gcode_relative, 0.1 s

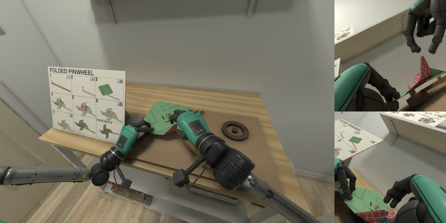R 495 106 115, 53 47 -71, 53 47 70, 22, tips 15 29 125, 24 66 125, 6 65 126, -10 40 66, -22 39 60. L 504 222 60, 85 -34 -40, -38 14 -92, 0, tips 15 -37 124, 24 -49 125, 6 -52 125, -10 -43 55, -22 -42 51. Base. Head 17 26. Camera 198 27 439, 72 26 -64, 28 -96 -7

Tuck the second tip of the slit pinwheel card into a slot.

T1 G91 G1 X0.4 Y-0.4 Z-9.6 A1.9 B-1.5 C0.0 S22.2
